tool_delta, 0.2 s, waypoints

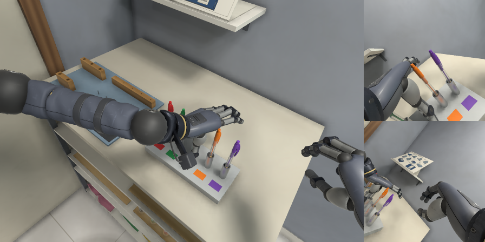R 254 310 206, -5 68 73, -6 -73 68, 22, tips 15 28 125, 23 65 125, 7 66 126, -10 40 66, -21 39 60. L 129 453 360, 43 89 16, -75 45 -50, 96, tips 15 36 106, 21 -130 107, 4 -131 108, -12 -131 104, -30 -123 85. Base. Camera 553, 6 72 69, 100 -8 0

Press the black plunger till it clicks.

R496500503500500500499t500500500i500500500m500500500r500500500l500500500 L500502508503501498500t499499501i500500500m501501501r500500500l500499498 B500500500
